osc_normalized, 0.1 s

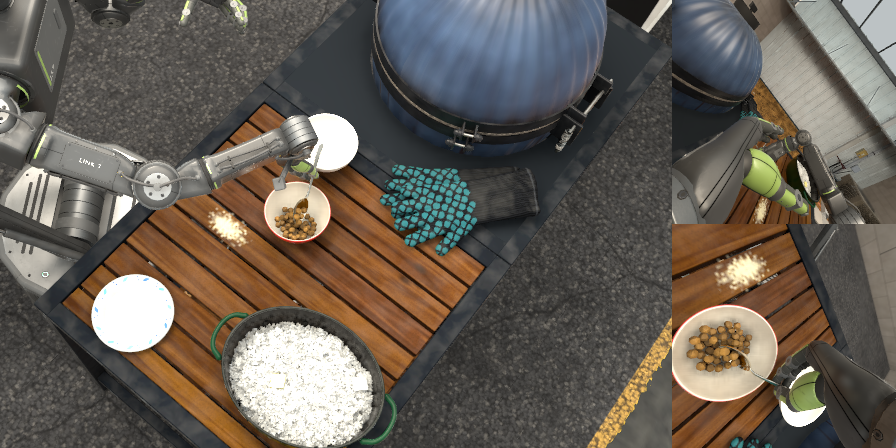R 640 -109 865, 60 1 -80, -74 39 -55, 0, tips 15 39 124, 24 51 125, 6 53 124, -10 43 56, -22 42 51. L 409 91 1114, 14 -99 -3, -99 -14 5, 96, tips 15 12 123, 21 -106 124, 4 -106 125, -13 -107 122, -28 -104 102. Camera 616 -983 2546, 5 41 -91, 99 6 8

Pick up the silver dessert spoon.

[0.001, -0.003, 0.007, 0.020, 0.002, 0.005, 1.00, 0.000, 0.000, 0.000, 0.000, 0.000, 0.000, 0.000, 0.000, 0.000, 0.000, 0.000, 0.000, 0.000, 0.000, 0.000, 0.000, -0.002, 0.000, 0.000, 0.000, 0.000, -1.00, 0.000, 0.000, 0.000, 0.000, 0.000, 0.000, 0.000, 0.000, 0.000, 0.000, 0.000, 0.000, 0.000, 0.000, 0.000]
